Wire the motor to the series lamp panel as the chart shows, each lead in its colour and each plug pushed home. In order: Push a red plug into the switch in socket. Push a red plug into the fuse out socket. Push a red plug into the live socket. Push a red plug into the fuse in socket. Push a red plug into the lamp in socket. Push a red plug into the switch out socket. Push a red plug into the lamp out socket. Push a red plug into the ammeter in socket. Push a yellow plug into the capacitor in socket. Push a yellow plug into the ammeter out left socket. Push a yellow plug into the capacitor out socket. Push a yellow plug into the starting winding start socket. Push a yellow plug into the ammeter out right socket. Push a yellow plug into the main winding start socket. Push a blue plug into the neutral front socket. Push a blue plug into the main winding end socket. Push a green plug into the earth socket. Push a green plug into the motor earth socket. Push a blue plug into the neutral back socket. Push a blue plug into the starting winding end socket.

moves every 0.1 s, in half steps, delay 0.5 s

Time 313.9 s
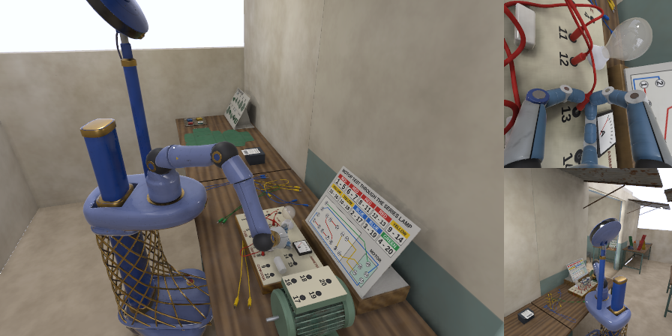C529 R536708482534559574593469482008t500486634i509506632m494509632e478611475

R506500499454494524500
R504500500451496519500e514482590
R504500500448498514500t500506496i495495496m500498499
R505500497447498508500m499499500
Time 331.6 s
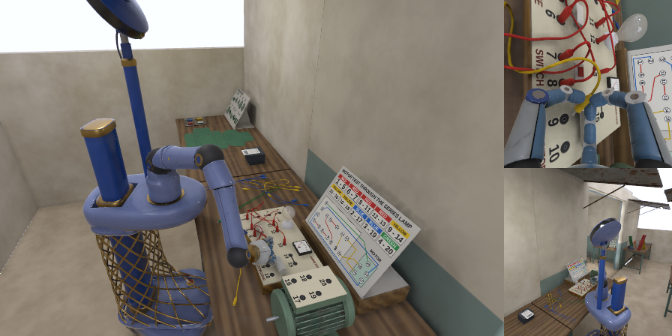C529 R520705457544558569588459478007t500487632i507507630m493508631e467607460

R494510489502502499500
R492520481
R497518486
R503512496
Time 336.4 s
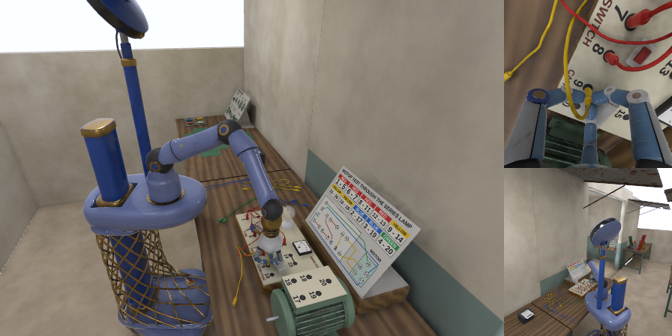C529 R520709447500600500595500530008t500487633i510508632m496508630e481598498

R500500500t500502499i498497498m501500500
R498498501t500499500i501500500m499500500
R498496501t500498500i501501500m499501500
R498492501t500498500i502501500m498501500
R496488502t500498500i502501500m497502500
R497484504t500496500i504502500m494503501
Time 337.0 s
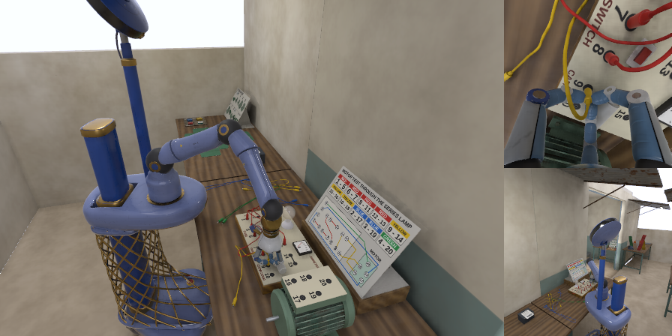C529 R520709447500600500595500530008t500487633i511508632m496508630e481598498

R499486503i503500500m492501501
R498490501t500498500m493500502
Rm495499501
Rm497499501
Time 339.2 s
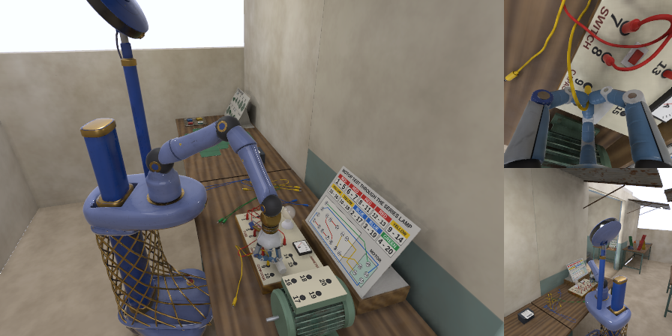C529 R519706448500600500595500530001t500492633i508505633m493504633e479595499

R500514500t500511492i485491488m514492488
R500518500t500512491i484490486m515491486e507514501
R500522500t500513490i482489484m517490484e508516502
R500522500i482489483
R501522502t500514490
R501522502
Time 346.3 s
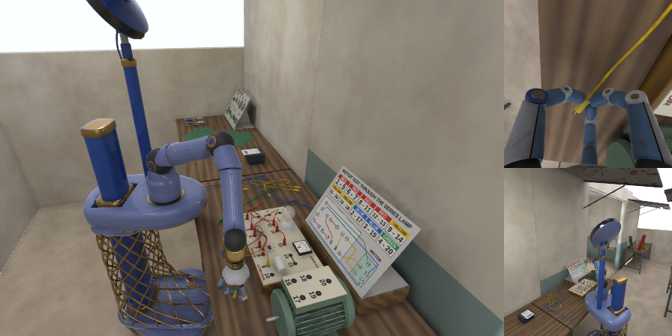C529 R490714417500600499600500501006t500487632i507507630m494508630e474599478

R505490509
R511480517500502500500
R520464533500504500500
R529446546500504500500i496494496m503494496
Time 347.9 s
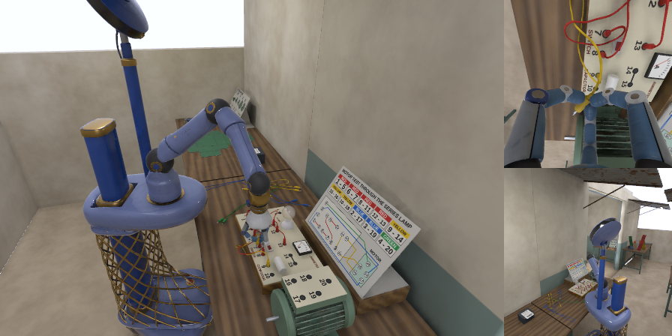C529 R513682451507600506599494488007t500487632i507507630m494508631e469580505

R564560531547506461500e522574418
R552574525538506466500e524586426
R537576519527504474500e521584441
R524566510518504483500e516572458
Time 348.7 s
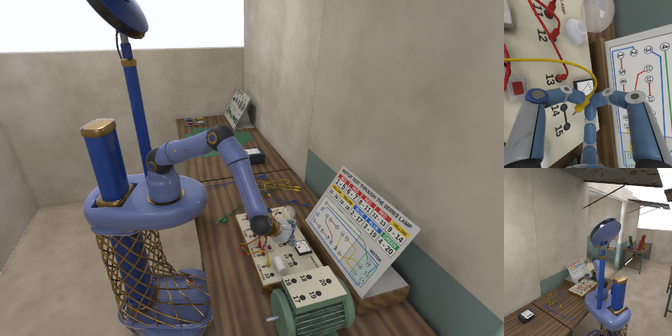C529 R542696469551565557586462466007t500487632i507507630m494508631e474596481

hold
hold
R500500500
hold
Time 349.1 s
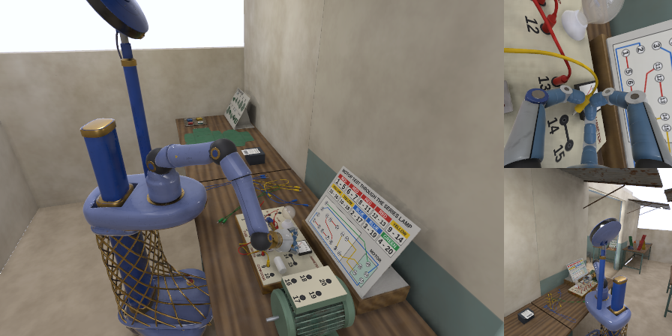C529 R545704471555558561584459463007t500487632i507507630m494508631e477607475

hold
R497506495
R493512490
R492514489
R493512490
R499510494
R504510498
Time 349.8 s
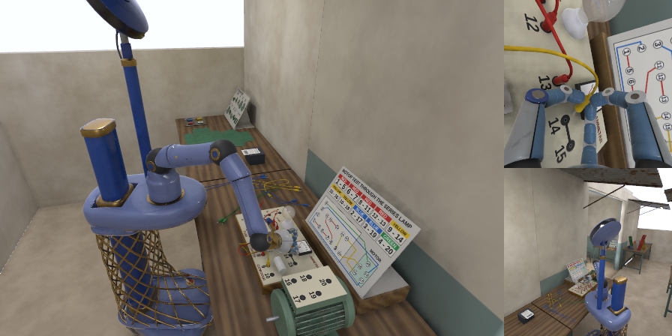C529 R545705471555557560583459463007t500486632i507507630m494508631e477608474

R507508501
R509508500
R506508499
R502506499
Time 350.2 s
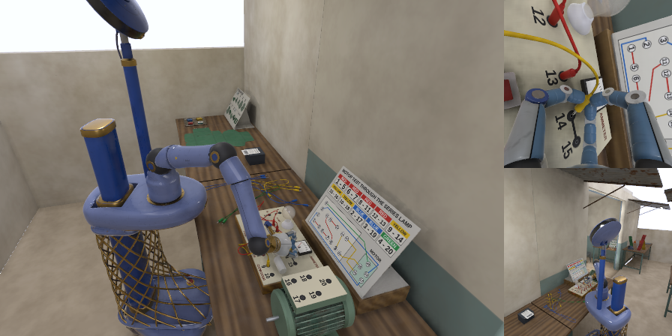C529 R544707468555557560583459463007t500486632i507507630m494508631e477610473

Rt500508495i495494495m504494495
R501502497t500509494i494493494m505493494
Rt500510494i492492493m507492493
Rt500511493i491491492m508492492
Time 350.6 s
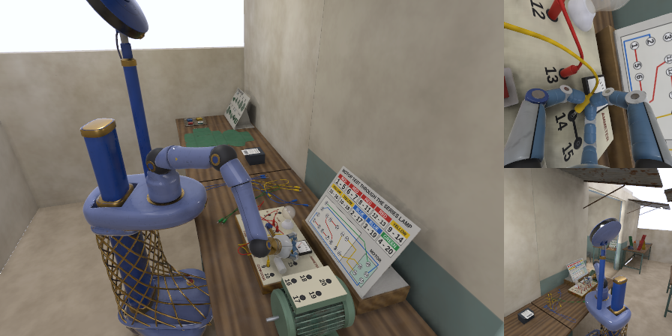C529 R545709468555557560583459463007t500486632i507507630m494508631e477612472

R499502498
R496500497
R494500494
R490498490502498504500
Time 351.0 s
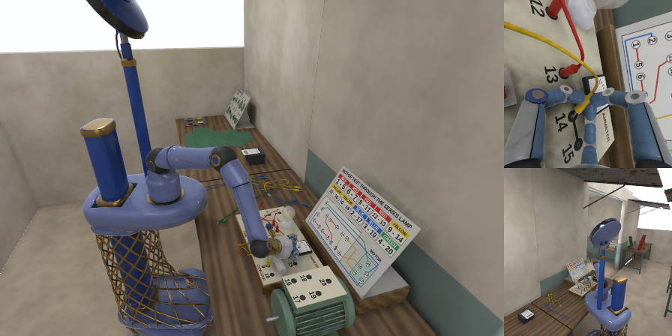C529 R545710468555557560583459463007t500486632i507508630m494508631e477613472

R485496485502496508500
R486496482503492519500
R490498481502490529500
R495498482491490534500t500509494i491492492m505491492
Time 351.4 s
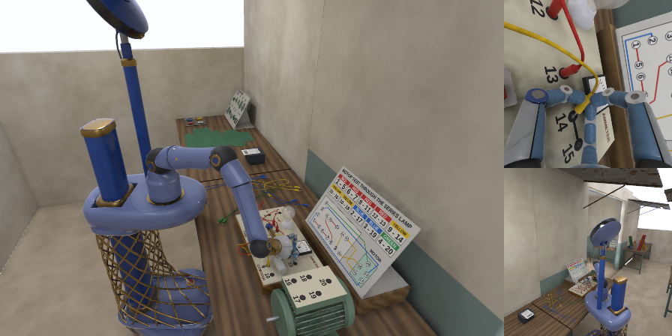C529 R545710468555557560583459463007t500487631i507508630m494508631e477612472

R497500486481490537500t500510494i489492492m505490492
R502500490473492539500
R502502492468494538500t500510495i490493494m504490494
R502502495464494535500
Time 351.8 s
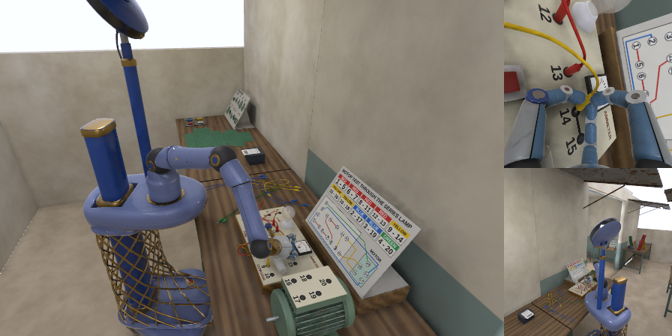C529 R543708466547561564588468466007t500487632i509507631m495509631e478614472

R502502495461496532500
R503504496455498526500i490494494m502491495e524498578
R504504498454498520500t500510493i491495494m500492496
R503502496453500514500i492496495m500492497
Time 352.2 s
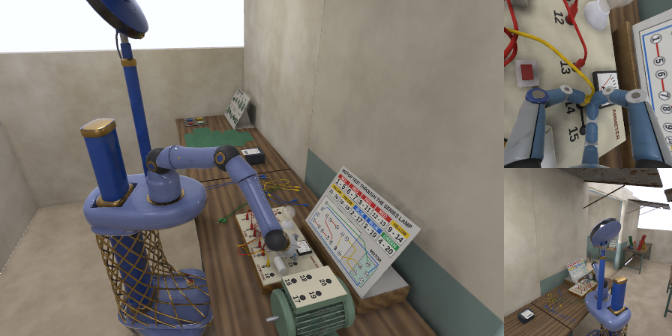C529 R542708464525579556596488475007t500486632i510506630m497509630e482614480

R502502495454500511500t500510494i492496496m500492498
R502502495464500505500i492495495m501492497
R501504493476500502500t500510493i491494494m502491496
R499504494487500500500
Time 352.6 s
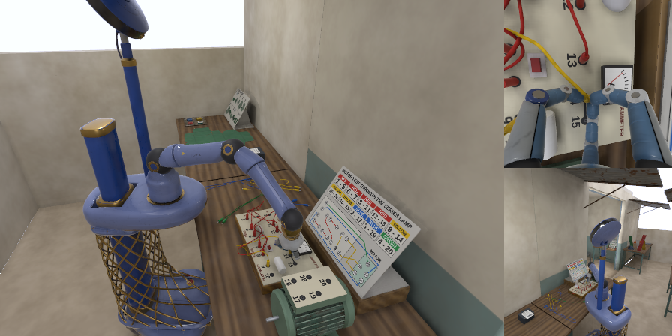C529 R542708463506595531598501478007t500486634i510506630m498509629e486613495

hold
hold
Rt500510494i492494495m503492496
hold
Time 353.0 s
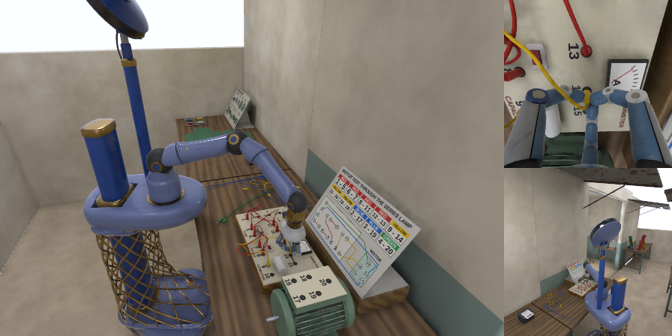C529 R542709461501600504598500478007t500486633i509507631m496509630e487611508

hold
hold
R501500497
R501502497t500509494i493494495m502493496
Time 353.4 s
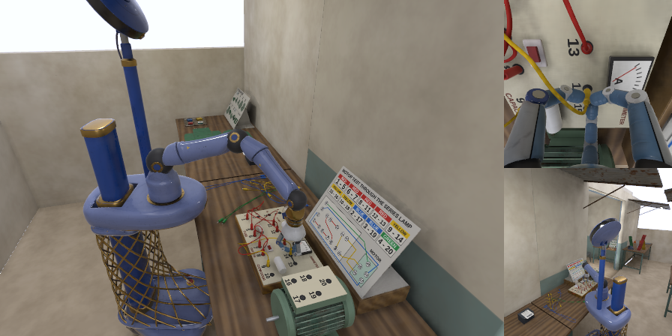C529 R542709461501600500598499478007t500486633i509507631m496509630e487611509

R499504498i494494495
R500504500
R500504500t500508495m502494497
Ri494493495m503493497
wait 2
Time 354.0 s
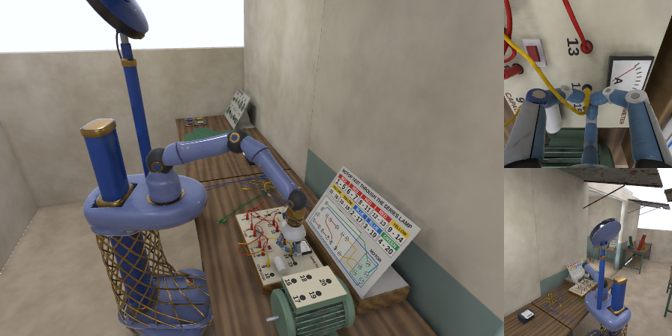C529 R543709461500600500598500478007t500486633i509507631m496509630e487612509

R500502500t500505497i496496497m502497498
R500498500t500501500i499500500m500500499
R498492501t500499500i501501500m499501500
R497486504t500498500i502501500m498501500
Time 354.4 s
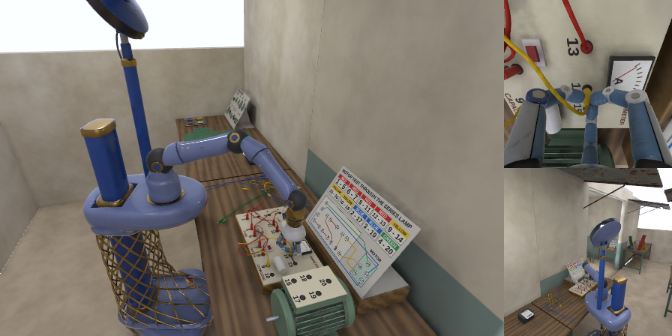C529 R543709461501600500598500478007t500486633i509507631m496509630e487612509

R497482504t500498499m498501500
R499484503t500497500i502501500m497501500
R499490503i504501500m493501501
Rt500498500i504501501m492500502
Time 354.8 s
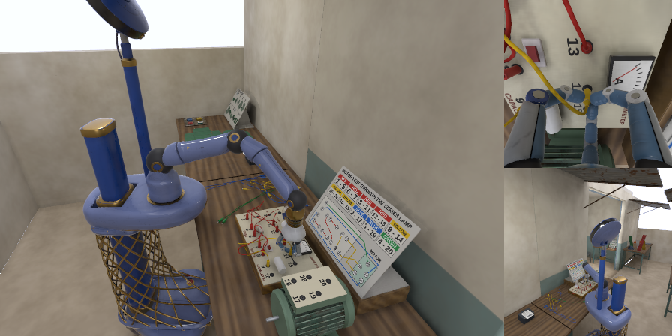C529 R542709461500600500598500478008t500486634i509507632m496509630e487611509

Rm493499502
hold
Ri501500500
Ri501500500
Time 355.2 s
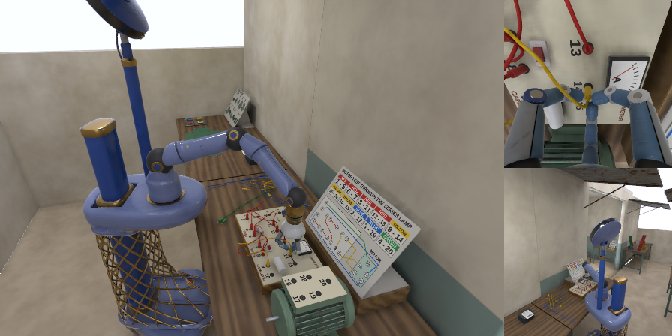C529 R542706461501600500598500478014t500483633i512508632m493510630e486609510

Rt500504499i498498500m502498500
Rt500506499i496498500m504497500
R501502497t500505500i496498500
Rt500504500i496498500m504497500
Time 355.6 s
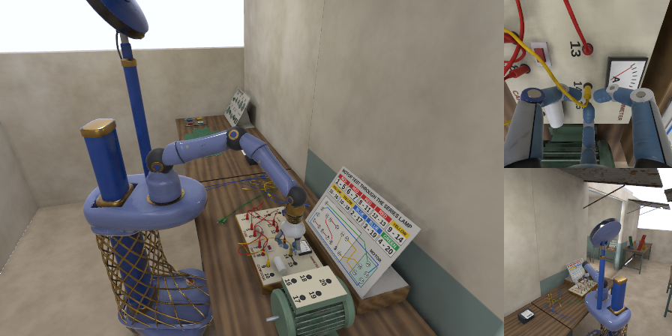C529 R542706462500600500598500478020t500481633i515509632m485509632e486609510

Rt500504500i496498500m504497500
Rt500504500i496498500m504498500
Rt500504500i496497500m505498500
Rt500499500i496497500m505498500
R502502499t500500499i500499500m501500500
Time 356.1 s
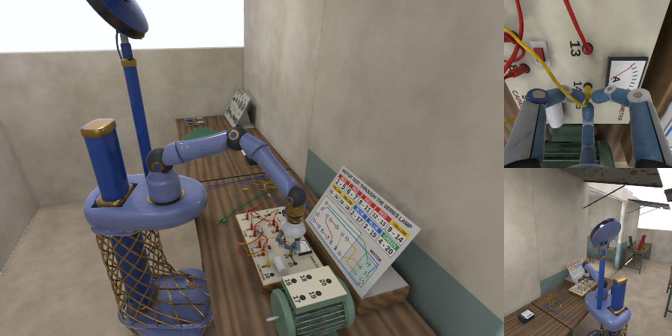C529 R542706461500600500598500478010t500487633i511507632m489506633e487609510

R502508499t500506496i493496494m507496494
R500512500t500512492i487493488m513493488
R498516501t500515490i482490484m517490484
R498520501e506516506
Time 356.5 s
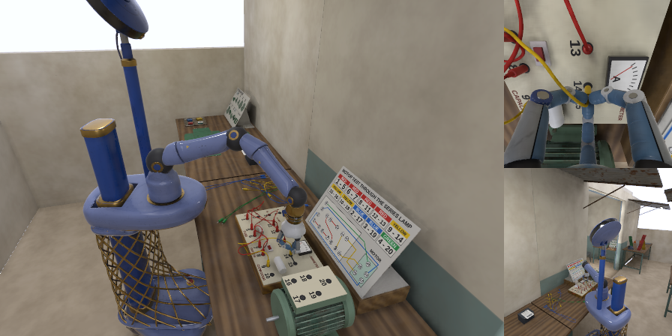C529 R542706461500600500598500478003t500491633i508505633m493504633e487609510

R500522500e506518503
R500520500
R500522500
hold
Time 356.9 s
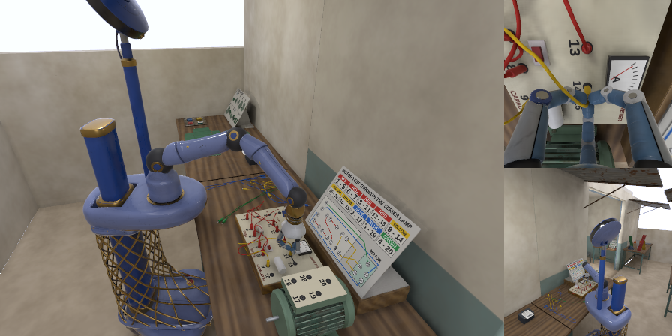C529 R542707461501600500598499478002t500490632i508505633m493504633e487610509

hold
R500510500t500512492i485491487m514491487
R500500500t500502496i495496493m504497493
R500496500t500491501i506503499m492504499
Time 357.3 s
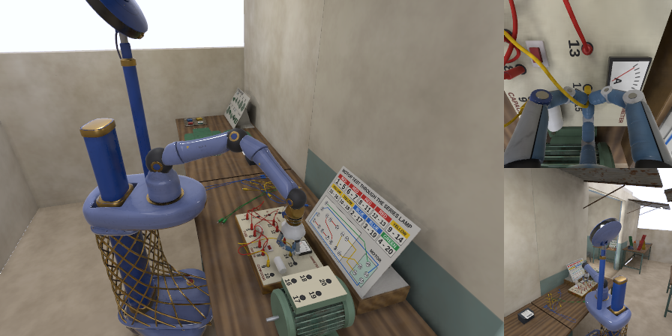C529 R542708461501600500598499478002t500491632i508505632m493504632e487611510

Rt500487502i511506500m488507500
R500494500t500488502i513508502m486508503
R501494502t500494500i507504502m493504502
R500488500t500499499
R500482500
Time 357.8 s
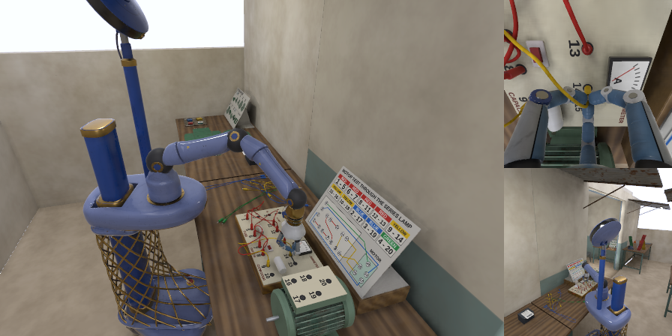C529 R542708461500600500598500478004t500489631i508505630m493504630e487611510

R500470500
R499456503
R496440509500502500500
R492432520501506502500
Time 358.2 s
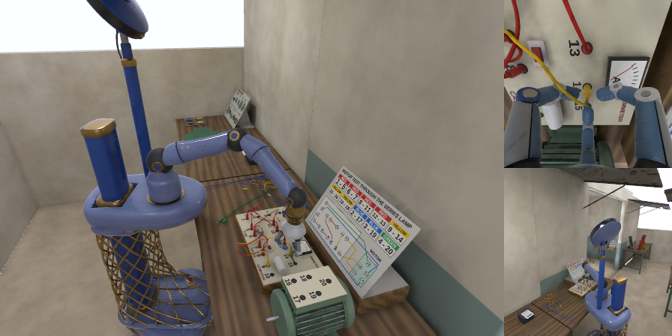C529 R542706461500600500598500478029t500477633i519511633m481511633e487610510

R485434540501512502500
R478442564500518500500e472452562
R467454586498524501500
R462468602499528503500
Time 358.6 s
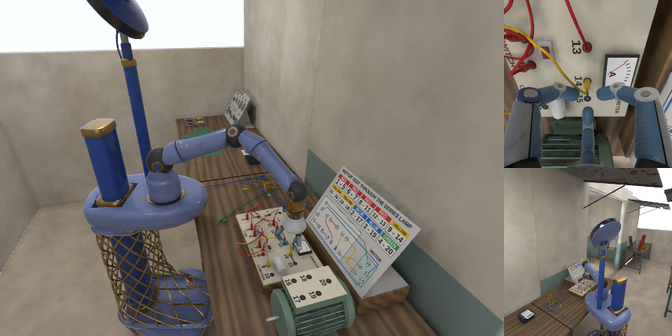C529 R542697462501600500597499478029t500478632i519511633m481511633e485604512

R457484611501532502500
R457496616501534502500e451470587
R457502616501534502500e451480587
R457508616499532503500e448486580
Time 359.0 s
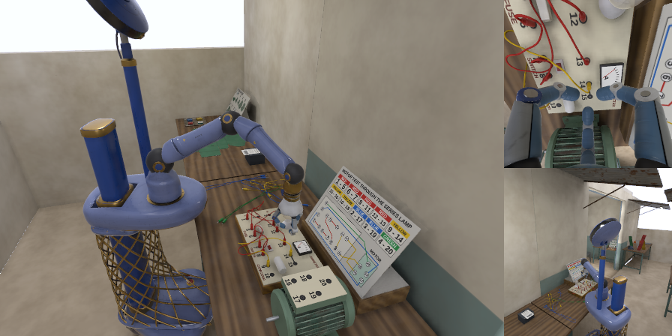C529 R537685475501600500594499466028t500478632i519511633m481511633e478593523

R457514614501532502500e446490574
R457520611501532502500e447496571
R458526613501532502500e450504568
R459532610500532500500e451510565
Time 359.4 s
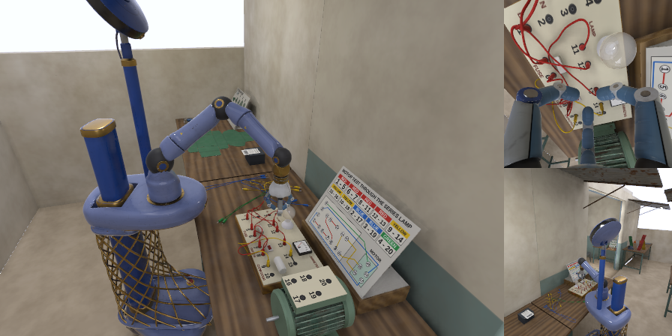C529 R528683499501600500583499444028t500478632i519511633m481511633e468586542

R458536608500530500500e452516562
R458538608501530502500e451520560
R459538610501532502500
R459538610500532500500
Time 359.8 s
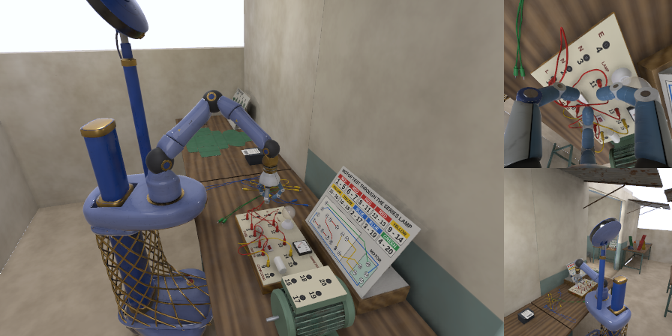C529 R519687523501600500567500426028t500478632i519511633m481511633e456585557

R458538608500530500500
R458536608502530499500e448532548
R460538608502532499500e448536546
R459538610502532499500e446538543
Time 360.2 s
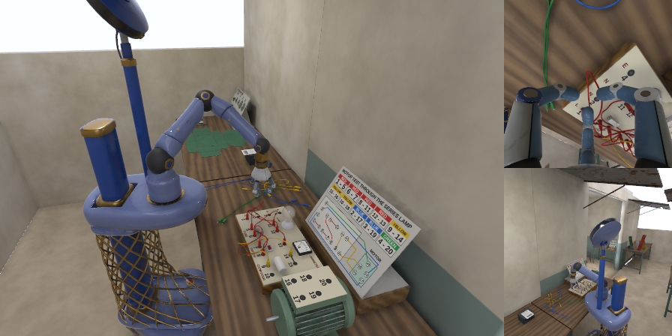C529 R511694544500600500551500414028t500478632i519511633m481511633e448588567

R460538608502530499500e452540537
R462536602500528500500e456540532
R467536588500526500500e466538525
R475534568502520499500e476534519
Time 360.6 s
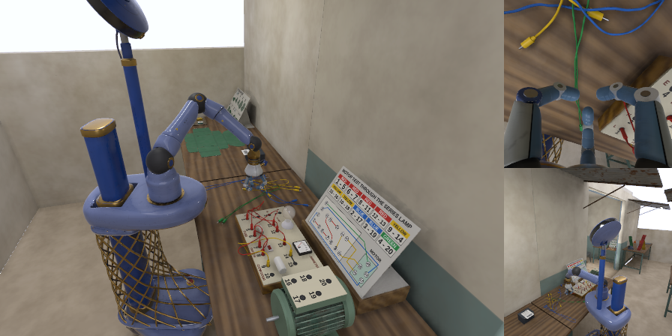C529 R501703570500600500526499403028t500478632i519511633m481511633e434596581

R486524542502512499500e486522512
R492514520503506501500e494512506
R497508506e498504501
R499502503
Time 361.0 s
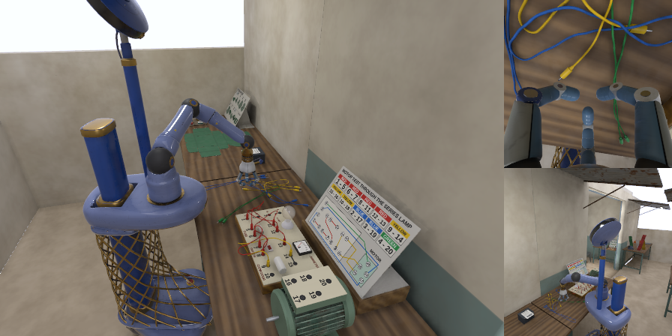C529 R492711592500600499505499400028t500478632i519511633m481511633e424605588

hold
R500500500
hold
hold
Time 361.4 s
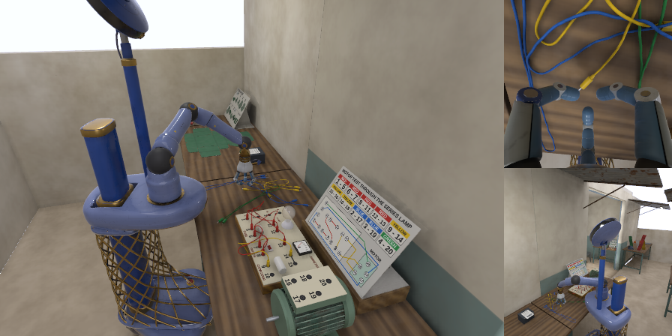C529 R490715598500600500499500400028t500478632i519511633m481511633e422609590

hold
Re511482492
R499500498e534456475
Re552442461
Re557442454
Re556450452
Re554460453
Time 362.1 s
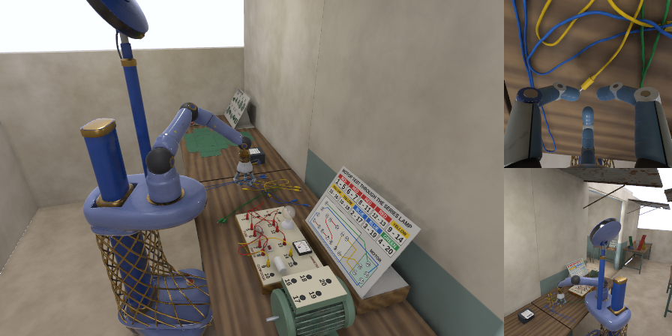C529 R490715598500600500499500400028t500478632i519511633m481511633e424607589

Re552468454
Re552474454
Re549480456
R501498502500500500500e535488468
